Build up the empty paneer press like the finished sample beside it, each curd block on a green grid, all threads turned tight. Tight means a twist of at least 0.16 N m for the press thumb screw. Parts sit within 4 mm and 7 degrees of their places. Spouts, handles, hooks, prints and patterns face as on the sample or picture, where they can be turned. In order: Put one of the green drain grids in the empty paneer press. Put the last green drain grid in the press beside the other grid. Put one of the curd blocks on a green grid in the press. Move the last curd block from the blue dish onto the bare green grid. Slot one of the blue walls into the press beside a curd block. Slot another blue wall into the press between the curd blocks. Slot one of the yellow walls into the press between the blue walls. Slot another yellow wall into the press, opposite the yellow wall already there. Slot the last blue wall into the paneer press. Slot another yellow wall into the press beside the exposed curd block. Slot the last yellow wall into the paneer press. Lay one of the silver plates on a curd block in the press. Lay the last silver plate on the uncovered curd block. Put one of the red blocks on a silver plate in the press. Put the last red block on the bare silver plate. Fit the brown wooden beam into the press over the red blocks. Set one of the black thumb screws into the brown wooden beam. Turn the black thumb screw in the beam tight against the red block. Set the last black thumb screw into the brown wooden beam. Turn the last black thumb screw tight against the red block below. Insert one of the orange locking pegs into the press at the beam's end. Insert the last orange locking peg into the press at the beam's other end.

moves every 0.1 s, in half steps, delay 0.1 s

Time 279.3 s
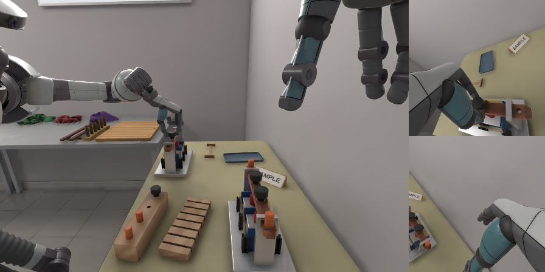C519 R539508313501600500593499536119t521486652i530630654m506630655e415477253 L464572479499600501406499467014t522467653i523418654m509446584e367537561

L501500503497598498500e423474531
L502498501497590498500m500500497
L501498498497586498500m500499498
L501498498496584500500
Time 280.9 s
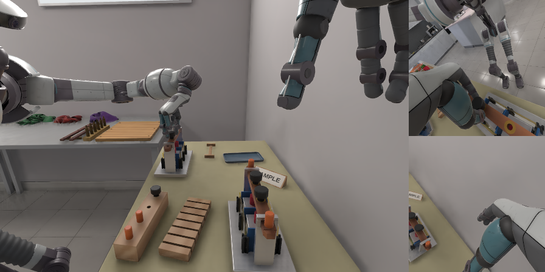C519 R539508314501600500593499536119t521486652i530630654m506630655e415477254 L464572478501600498573500569018t522468653i523417655m509444578e393535546

L498502503503476502500e487494511
L500500504503422502500t500501500i500498500
L499500506502390501500t500503500i500497500e412500559
L498500503500382500500
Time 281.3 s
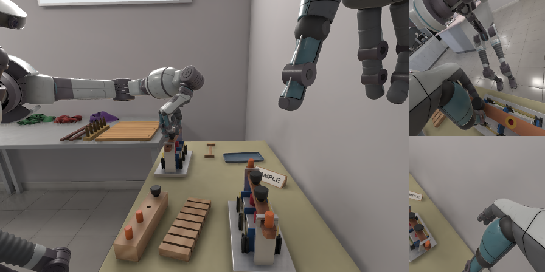C519 R539508313501600500593499536119t521486652i530630654m506630655e415477253 L464572478500600500562500579019t522469653i523415655m509444578e390535549

L499498502499382497500i500498500m500501505e392494559
L500498500499384497500t499500500m500502510
L500500500497392496500t499496500i500504500m499502514e402482544
L499502502497402498500t499492500i500507500
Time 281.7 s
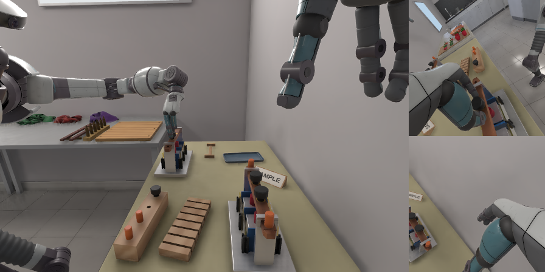C519 R539507314501600500593499536119t521486652i530630654m506630655e415477253 L464572479499600502477498597022t522471653i523413655m509446586e366532562

L499500502497414496500t500490500i501510500
L500498500497442496500t501500500i500501500m500499501
Lt502496498i501505498m500499498
Lt502491497i501510497m500501496
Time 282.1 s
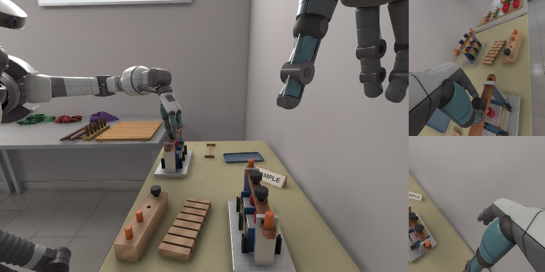C519 R539507314501600500593499536119t521486652i530630654m506630655e415477253 L464572479500600500433499575016t521468654i523416655m508446593e358530565

Lt502488497i501511497m500501496
Lt502488497i501511497m500500496
Lm500500496
L500498500500504500500m500500496
